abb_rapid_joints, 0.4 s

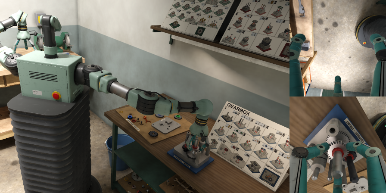R joints 95 124 -98 58 -122 103 13, -48 -802 97, 0 0 -100, 36 93 0, 41, tips 0 -29 146, 25 14 146, -24 14 146. L joints 120 64 -100 87 -130 138 -118, 460 449 321, 0 0 -100, 0 -100 0, 142, tips 0 82 147, 71 -41 147, -71 -41 147. Torso joints 355. Base. Camera -1051 -624 842, 89 10 -44, 15 -98 9
T_ROB_R: MoveAbsJ [95.2,123.6,-98.3,57.7,-122.3,102.9,13.4], vmax, fine, tool0;
T_ROB_R: g_MoveTo 41.2;
T_ROB_R: Set_thumb [0.0,-29.0,145.8];
T_ROB_R: Set_index [25.2,14.4,146.1];
T_ROB_R: Set_middle [-23.9,14.1,145.9];
T_ROB_L: MoveAbsJ [119.7,63.7,-99.7,87.0,-129.7,137.5,-118.1], vmax, fine, tool0;
T_ROB_L: g_MoveTo 142.1;
T_ROB_L: Set_thumb [0.0,82.0,146.6];
T_ROB_L: Set_index [71.1,-41.0,146.5];
T_ROB_L: Set_middle [-71.1,-41.0,146.5];
Set_torso [354.6];
Set_base [0.0,0.0,0.0];

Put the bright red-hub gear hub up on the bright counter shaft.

T_ROB_R: MoveAbsJ [98.9,123.5,-102.5,56.9,-122.0,99.9,14.4], vmax, fine, tool0;
T_ROB_R: g_MoveTo 26.3;
T_ROB_R: Set_thumb [0.0,-17.2,141.3];
T_ROB_R: Set_index [9.3,5.1,139.5];
T_ROB_R: Set_middle [-9.1,5.8,139.1];
Set_base [-0.1,0.2,0.0];
